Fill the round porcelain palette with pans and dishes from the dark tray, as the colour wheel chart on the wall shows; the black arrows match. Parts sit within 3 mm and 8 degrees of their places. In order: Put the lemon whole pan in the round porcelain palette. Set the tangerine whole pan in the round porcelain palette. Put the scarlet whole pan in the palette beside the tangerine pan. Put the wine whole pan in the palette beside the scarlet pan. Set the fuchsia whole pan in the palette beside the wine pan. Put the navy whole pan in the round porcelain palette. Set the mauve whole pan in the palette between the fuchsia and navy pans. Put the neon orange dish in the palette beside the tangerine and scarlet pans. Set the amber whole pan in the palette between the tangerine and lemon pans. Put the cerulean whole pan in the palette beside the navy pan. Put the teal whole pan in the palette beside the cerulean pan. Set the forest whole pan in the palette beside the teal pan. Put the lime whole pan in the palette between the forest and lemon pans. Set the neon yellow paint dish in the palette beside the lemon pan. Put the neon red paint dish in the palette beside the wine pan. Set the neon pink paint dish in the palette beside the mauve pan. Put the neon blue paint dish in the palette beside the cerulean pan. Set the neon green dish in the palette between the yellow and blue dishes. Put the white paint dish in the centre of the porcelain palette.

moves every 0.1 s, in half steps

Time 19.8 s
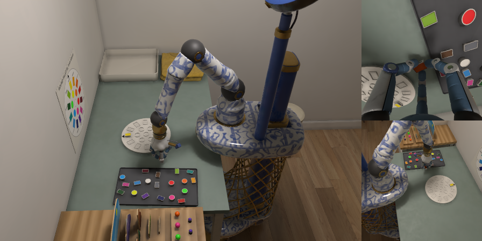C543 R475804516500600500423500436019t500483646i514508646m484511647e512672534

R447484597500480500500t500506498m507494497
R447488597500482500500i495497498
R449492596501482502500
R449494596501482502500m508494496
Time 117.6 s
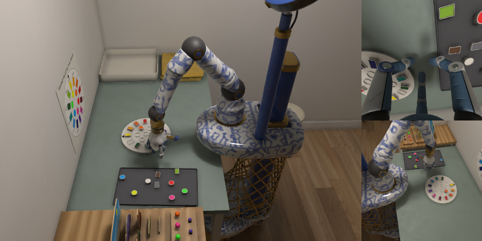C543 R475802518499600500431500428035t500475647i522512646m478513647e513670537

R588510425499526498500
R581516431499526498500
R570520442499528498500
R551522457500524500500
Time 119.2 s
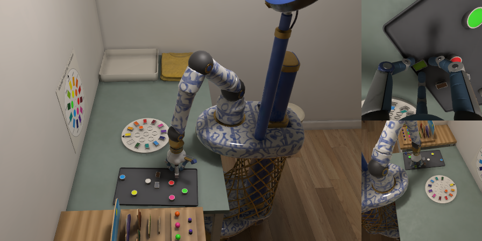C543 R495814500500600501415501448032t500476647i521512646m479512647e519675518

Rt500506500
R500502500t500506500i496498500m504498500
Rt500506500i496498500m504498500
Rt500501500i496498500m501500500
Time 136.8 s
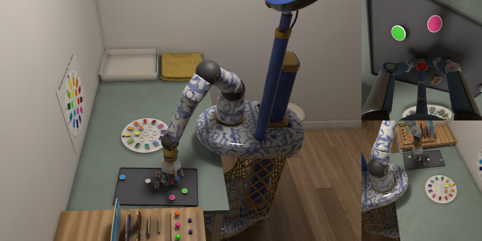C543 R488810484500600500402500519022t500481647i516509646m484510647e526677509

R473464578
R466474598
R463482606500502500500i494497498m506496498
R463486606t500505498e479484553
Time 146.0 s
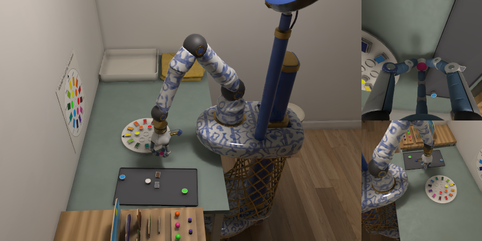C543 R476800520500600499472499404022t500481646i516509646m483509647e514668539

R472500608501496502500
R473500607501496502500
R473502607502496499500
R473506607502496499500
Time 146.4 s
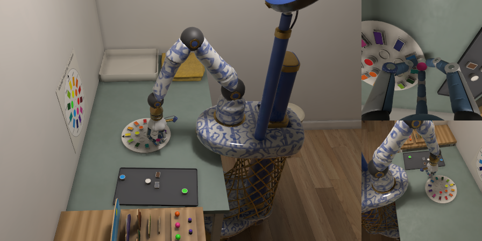C543 R471800540500600499475499403022t500481646i516509646m483509647e511668552

R473510607501496502500
R473510603501496502500
R478514591502496499500
R483520572502496499500
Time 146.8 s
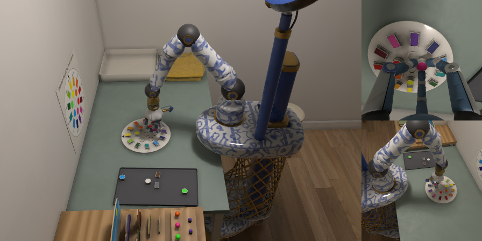C543 R466803564500600500478500402022t500481646i516509646m483509647e508670565

R489522545501496502500
R496520521
R498514505
hold
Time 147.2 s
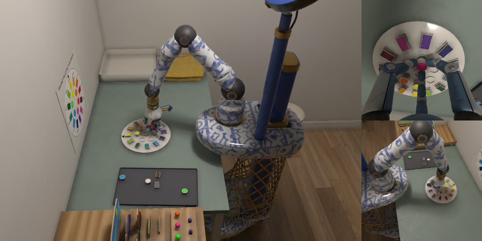C543 R465807568500600500480500402022t500481646i516509646m483509647e505673569

hold
hold
R500510500
R500520500
R499520498
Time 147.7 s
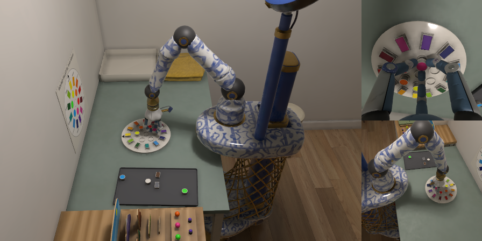C543 R465809568500600500479500402022t500481646i516509646m483509647e503675569

R500512500t500504499i495497498m505497498
R500506500t500501499i498499499m502499499
R500504500t500499500i501500500m499500500
Ri501501500m499501500
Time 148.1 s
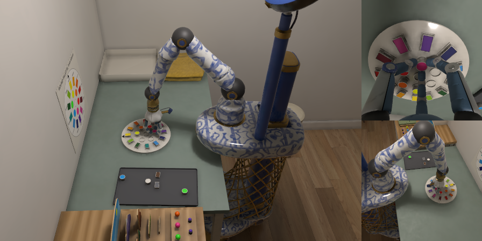C543 R465811568500600500479500402023t500481647i517510647m483510647e502676569

Rt500498500i502501500m498501500
Rt500497500i502501500m498501500
Rt500495500i504502500m496502500
Rm497502500
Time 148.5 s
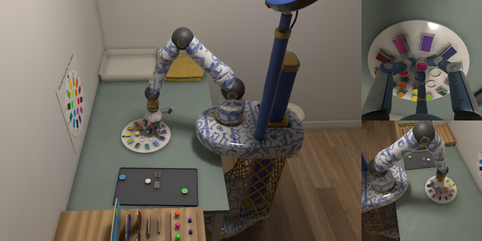C543 R465811568500600500479500402031t500477647i520511647m480512647e502676569

hold
R500498500i501501500
R500488500
R499476494500498500500
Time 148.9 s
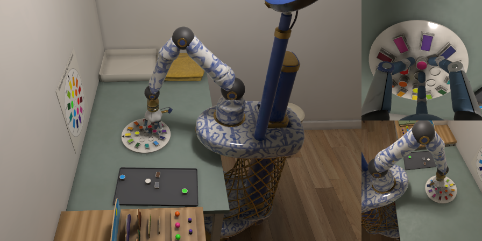C543 R465810568499600500480500402034t500475647i521512647m478513647e503675569

R490466474500490500500
R479466450500482500500
R467472426500478500500
R460480410500476500500
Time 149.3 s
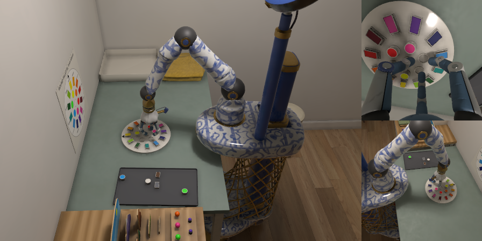C543 R459803556499600500492500400034t500475647i521512647m478513647e505673564

R456488403499476498500
R454492399499476498500
R457494400500478500500
R457496400500478500500
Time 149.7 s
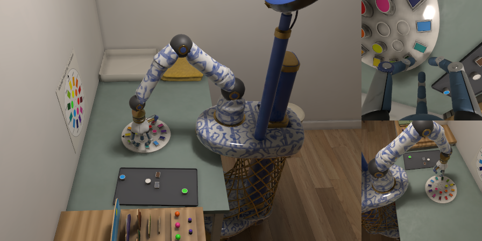C543 R451802538500600500507500400034t500475647i521512647m478513647e500677555

R457500400498476501500
R455504401498476501500
R457504400498476501500e476542445
R457506400500476500500e476548445
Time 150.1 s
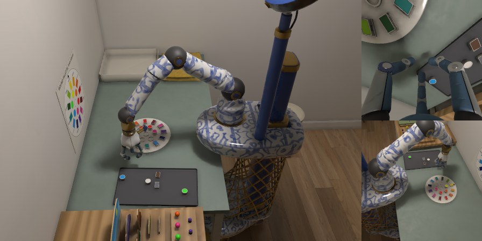C543 R440802514501600500527500404034t500475647i521512647m478513647e495685545

R458510402499476503500
R459516408499476503500
R465518421498478501500
R472520435498478501500
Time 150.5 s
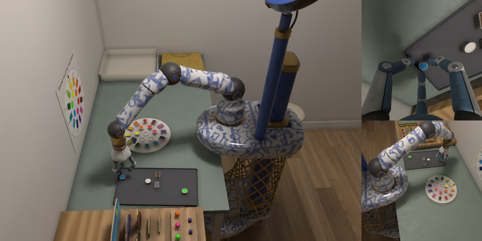C543 R432806496501600500542500409034t500475647i521512647m478513647e489698535

R481520458498484501500
R490516478499490503500
R496508493499494503500
R499502498
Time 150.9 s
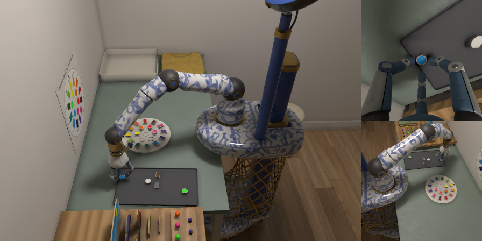C543 R430808492500600500549500413034t500475647i521512647m478513647e488704531

R500500500500500500500
hold
hold
R503510505
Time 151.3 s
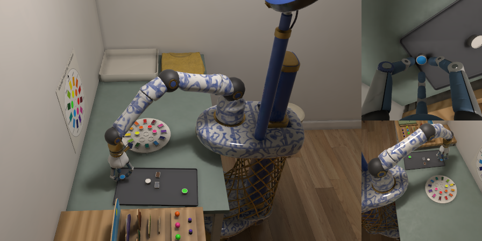C543 R430809491500600500549500413034t500475647i521512647m478513647e488704531

R505520509
R503522505
R501514502t500503500i498499500m503498500
R500508500t500505500i496497500m505497500
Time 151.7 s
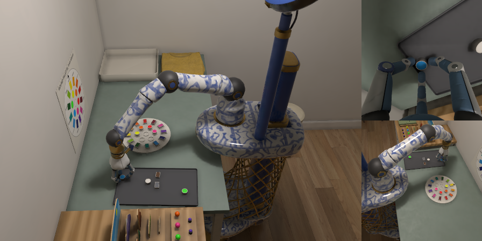C543 R431813492500600500549500413032t500476647i521512647m479512647e487706531

R500506500t500505500
Rt500505500i496497500m505497500
Rt500505500i495498500m505497500
Rt500501500i495498500m501499500
Rt500503498i496498498m505497497
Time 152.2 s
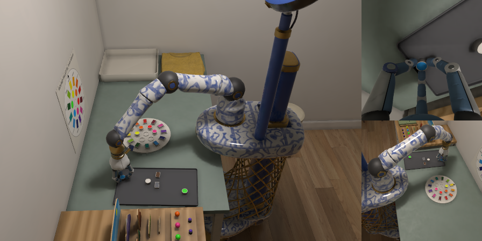C543 R431813492500600500549500413023t500481647i517510647m483510648e487706531

Rt500506497i493496496m509495495
Rt500505497i495497496m508496496
R500498500t500504498i496497497m505497497
R500488500
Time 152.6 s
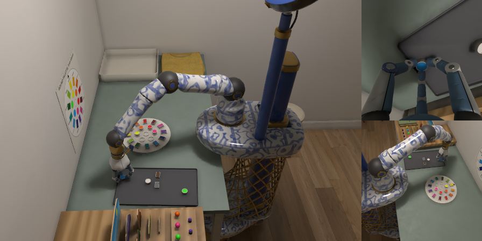C543 R431813492500600500549500413022t500481646i517509646m484509647e487706531

R502474503i495497498
R509460520500504500500m505497498
R518454540500510500500
R530460568500514500500
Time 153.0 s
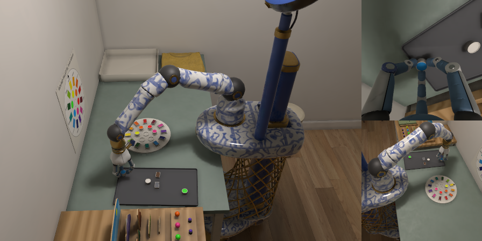C543 R432806496500600500546500411022t500481646i517509646m484509646e489699534

R539470588500514500500t500505498i494497497m507496497
R545478599501514497500i493497497
R546484601501514497500
R544490602501514497500
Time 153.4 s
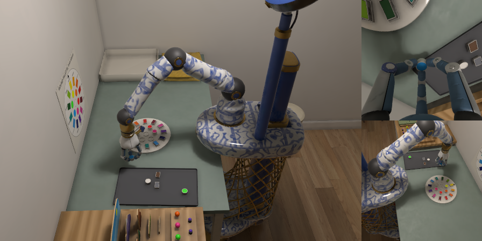C543 R441801516500600500537500407022t500481646i517509646m484509646e495685546

R544492602502514499500
R544496602502514499500
R546500601500514500500
R544506602499514498500
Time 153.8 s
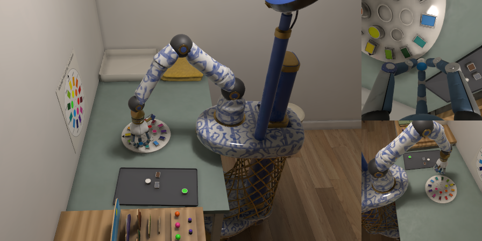C543 R451800537500600500527500404022t500481646i517509646m484509646e501676556

R542512598501514497500
R536518583502514499500
R528522565502514499500
R517524539502510499500
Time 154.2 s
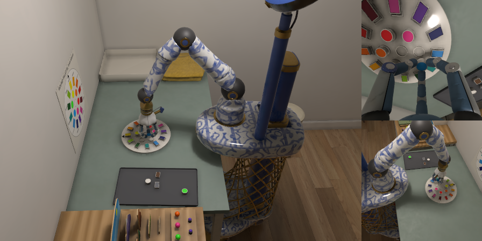C543 R459804554500600500517500401022t500481646i517509646m484509646e504674565

R508524518500506500500
R503514505
hold
hold
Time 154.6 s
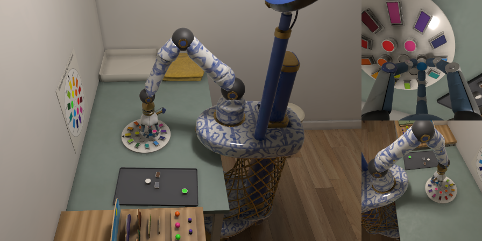C543 R460807557500600499514499401022t500481646i517509646m484509646e502675566

R500510500
R500520500
R500520500
R500512500t500504499i495497498m505497498
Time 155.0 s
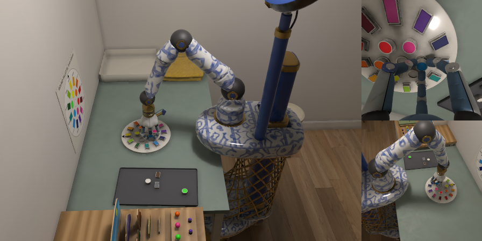C543 R460810557500600500514500401022t500481646i517509646m484509646e500677565

R501508502t500501499i498499499m502499499
Rt500499500i501500500m499500500
R500502500t500499500i501501500m499501500
Rt500498500i502501500m498501500
